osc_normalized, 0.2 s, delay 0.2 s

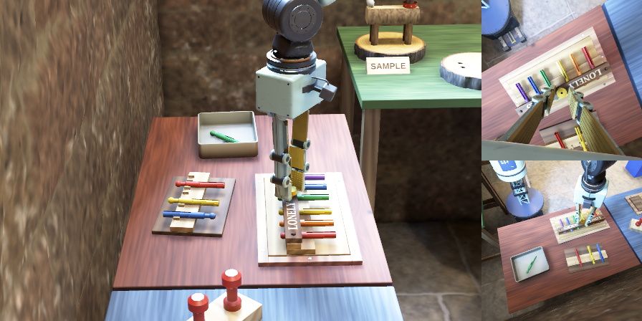R 874 341 80, 0 1 -100, 58 81 1, 35. Camera 957 1703 837, 1 -89 -46, -100 0 -2

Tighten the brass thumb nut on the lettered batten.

[0.000, 0.000, -0.003, -0.013, -0.004, 0.490, 0.60]
